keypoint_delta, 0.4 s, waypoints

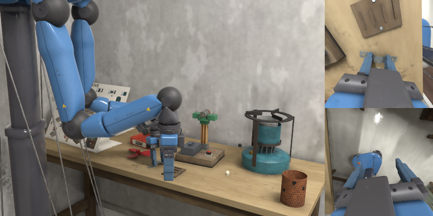R 23 456 1067, 0 100 0, -4 0 -100, 94. L -14 648 1606, 7 99 -12, -87 0 -49, 38. Base. Camera 666, 0 24 97, 100 0 0

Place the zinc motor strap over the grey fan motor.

R501500500 L519421512534501503498497522 B500500500
